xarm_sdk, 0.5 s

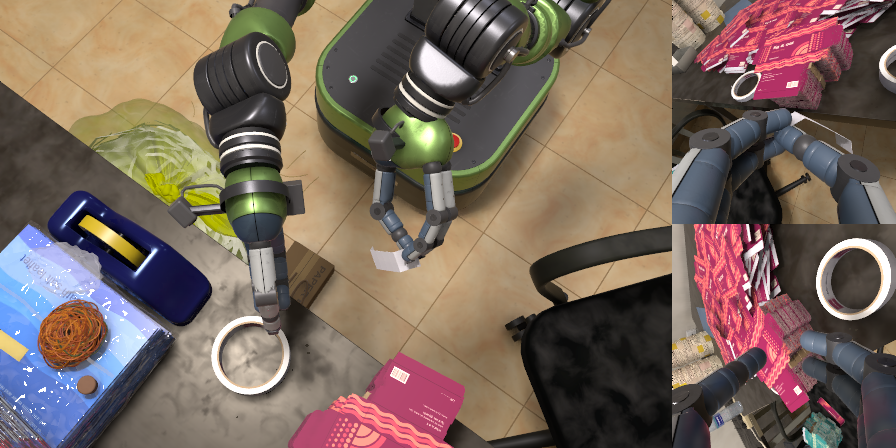R 757 180 154, 54 52 -67, -48 -47 -74, 26, tips 0 -22 146, 12 21 146, -12 21 146. L 614 258 146, 68 54 -49, 28 -82 -50, 0, tips 0 1 144, 12 -3 146, -12 -4 146. Camera 842 321 836, -27 -20 -94, -60 80 1
right.set_servo_cartesian([757.4, 180.1, 154.1, -131.9, -0.1, -46.0])
right.set_gripper_position(179)
right.move_thumb(0.0, -22.4, 145.6)
right.move_index(11.5, 21.0, 146.5)
right.move_middle(-11.5, 21.3, 146.4)
left.set_servo_cartesian([613.8, 258.1, 145.9, -134.3, -45.2, -17.0])
left.set_gripper_position(0)
left.move_thumb(0.0, 1.2, 143.5)
left.move_index(11.5, -2.9, 145.5)
left.move_middle(-11.5, -3.9, 145.7)

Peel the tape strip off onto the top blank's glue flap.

right.set_servo_cartesian([756.0, 179.7, 155.5, -132.0, 0.0, -45.9])
right.set_gripper_position(180)
right.move_thumb(0.0, -22.0, 145.7)
right.move_index(11.5, 20.3, 146.5)
right.move_middle(-11.5, 21.6, 146.5)
left.set_servo_cartesian([627.6, 336.2, 174.8, -97.2, -12.3, -59.5])
left.move_thumb(0.0, -8.3, 138.6)
left.move_index(11.5, 4.6, 141.8)
left.move_middle(-11.5, 4.3, 142.0)
